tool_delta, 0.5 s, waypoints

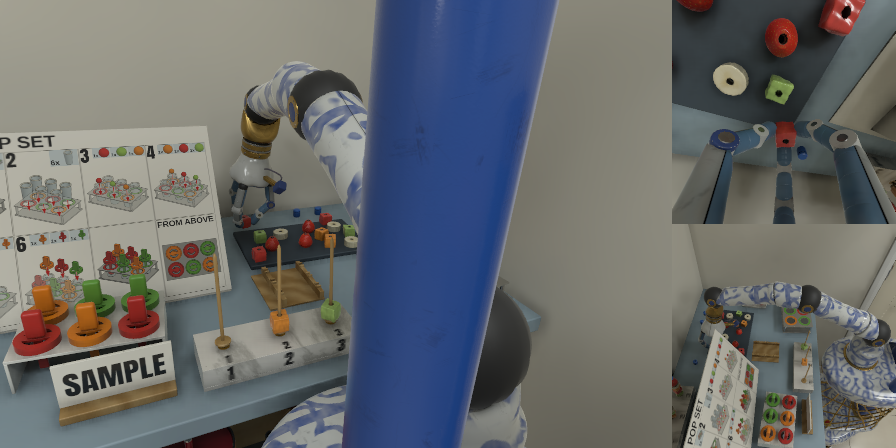R -180 386 909, -18 98 6, -94 -16 -29, 22, tips 0 -18 147, 18 11 147, -16 9 146. Base. Camera 438, 2 40 92, 100 -5 0

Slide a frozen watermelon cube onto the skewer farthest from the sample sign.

R517512382499502493485t500504499i496496498m502499500
